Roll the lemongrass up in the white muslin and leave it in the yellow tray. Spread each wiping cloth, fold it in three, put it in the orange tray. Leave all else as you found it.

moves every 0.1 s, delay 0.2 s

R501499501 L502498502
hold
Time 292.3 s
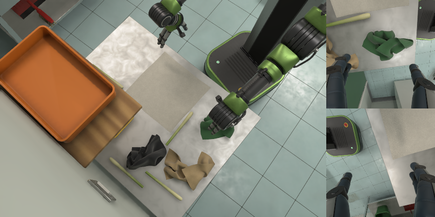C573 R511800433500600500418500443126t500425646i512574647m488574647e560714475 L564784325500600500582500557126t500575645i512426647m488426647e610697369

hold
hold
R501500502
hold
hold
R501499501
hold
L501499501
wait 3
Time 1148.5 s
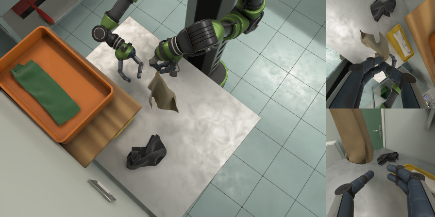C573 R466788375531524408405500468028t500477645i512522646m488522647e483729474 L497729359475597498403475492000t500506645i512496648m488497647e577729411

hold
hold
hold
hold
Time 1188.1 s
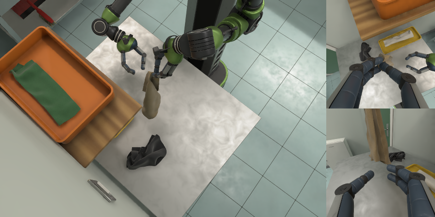C573 R471784383540527412409500459028t500477645i512522646m488522647e488730479 L494731355452581468463515592000t500506645i512497647m488496647e576729411

hold
hold
hold
hold
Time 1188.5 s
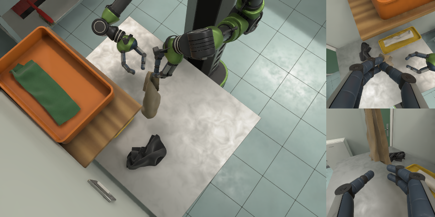C573 R471784383540527412409500459028t500477645i512522646m488522647e488730479 L494731355452581468463515592000t500506645i512497647m488496647e576729411

hold
hold
hold
hold
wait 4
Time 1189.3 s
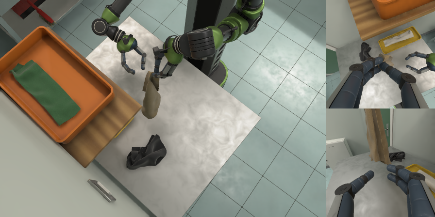C573 R471784383540527412409500459028t500477645i512522646m488522647e488730479 L494731355452581468463515592000t500506645i512497647m488496647e576729411

hold
hold
hold
hold
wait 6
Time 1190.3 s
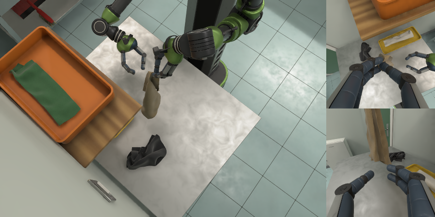C573 R471784383540527412409500459028t500477645i512522646m488522647e488730479 L494731355452581468463515592000t500506645i512497647m488496647e576729411

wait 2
R499500496499498500500t500501500m500498499
R498501490498497499500t500505498i500497499m500495498
R496503482497495498500t500502500i500498500m500498500
R494504477496494498500t500504499i500497499m500497499
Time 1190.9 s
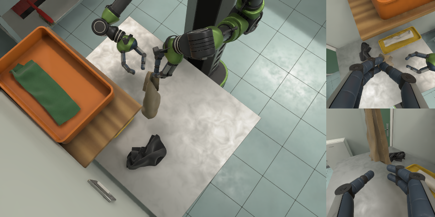C573 R471784382541527413409500458027t500477645i512522646m488521647e486730477 L494731355452581468463515592000t500506645i512497647m488496647e576729411

R494505473495493497500t500508497i500493498m500494498
R494505472495492497500t500499501i500500501m500501501 L501499501500501500500
R496505471494491497500i500502501m500503501 L501499501
R499504472494491497500t500495502
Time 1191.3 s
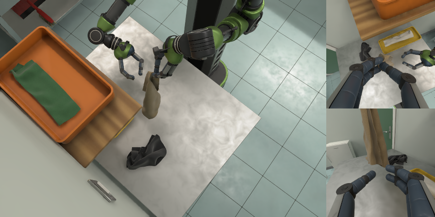C573 R469785374548521414413501452016t500484643i512517645m488516645e475728465 L494731355452582468463515592000t500506645i512497647m488496647e576729411

R504502476494492497500
R509500481496493497500
R512500487
R513499490499498499500
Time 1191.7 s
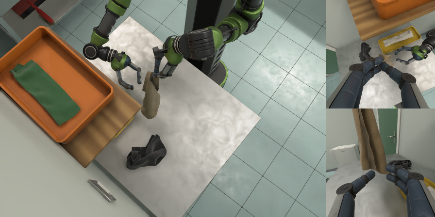C573 R469787365557512419418500443024t500479645i512520646m488520646e462720447 L494731355452582468464515592000t500506645i512497647m488496647e576729411

R513499492
R513499492
R513499492
R512499493
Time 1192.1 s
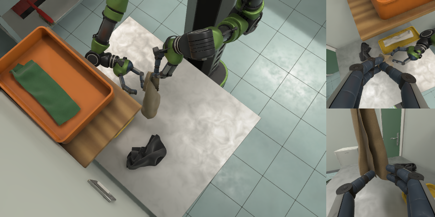C573 R473787361559510420420500441024t500479645i512520646m488520646e461718442 L494731355452582468464515592000t500506645i512497647m488496647e576729411

R511499495
R508499497
hold
hold
